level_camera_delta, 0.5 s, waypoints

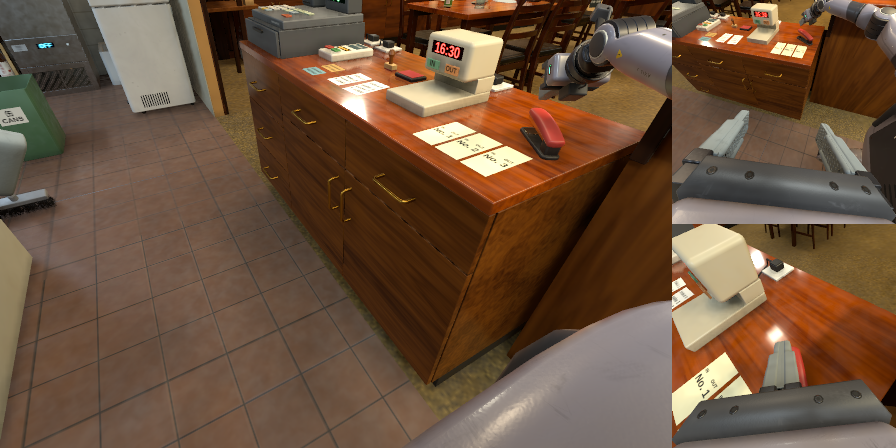R 443 238 721, 9 61 79, 99 -1 -11, 0. L -184 60 162, 52 57 64, 67 18 -72, 94. Camera 506, 0 64 77, 100 0 0

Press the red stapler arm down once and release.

R429455445499500500594 L500500500
